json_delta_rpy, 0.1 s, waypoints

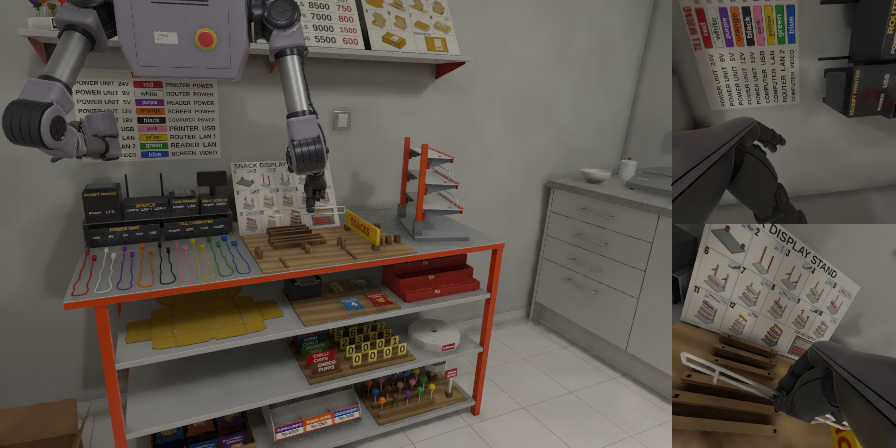R 333 -326 139, -11 4 -99, 99 -11 -12, 0, tips 15 43 124, 21 53 126, 5 53 125, -12 42 59, -27 39 54. L 235 436 354, 6 86 -51, -98 -6 -21, 96, tips 15 12 123, 26 -105 124, 5 -106 125, -16 -106 122, -40 -102 103. Base. Camera -1200 -199 555, 95 -14 -29, -14 -99 2

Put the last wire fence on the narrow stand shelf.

{"right": {"position": {"x": 43.6, "y": -74.8, "z": 48.2}, "rotation": {"roll": -0.2, "pitch": 4.6, "yaw": -16.2}, "thumb": {"thumb_x": 0.9, "thumb_y": 4.6, "thumb_z": -1.5}, "index": {"index_x": 0.0, "index_y": -3.2, "index_z": -1.1}, "middle": {"middle_x": 0.0, "middle_y": -1.8, "middle_z": -0.9}, "ring": {"ring_x": 0.2, "ring_y": -0.9, "ring_z": 1.1}, "little": {"little_x": 0.2, "little_y": 0.2, "little_z": 0.0}}, "left": {"position": {"x": -0.2, "y": -0.1, "z": 0.9}, "rotation": {"roll": -0.3, "pitch": 0.0, "yaw": -0.1}}, "base": {"forward": 0.1, "left": -0.2, "turn_left": 0.0}}
